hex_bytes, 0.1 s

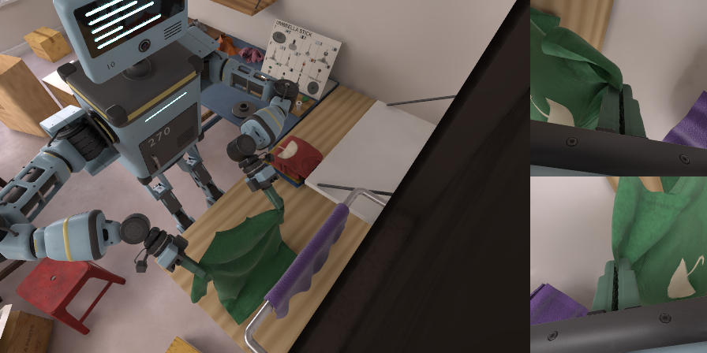R -206 793 253, 72 61 -35, -28 70 66, 3. L 10 795 461, 52 61 -60, 53 -78 -34, 2. Base. Camera 1854, -3 81 58, 100 4 0

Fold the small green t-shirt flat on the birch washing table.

82D8B47FF7D07FB80FF3D81A74C7F382E7F37F9FFF800800800
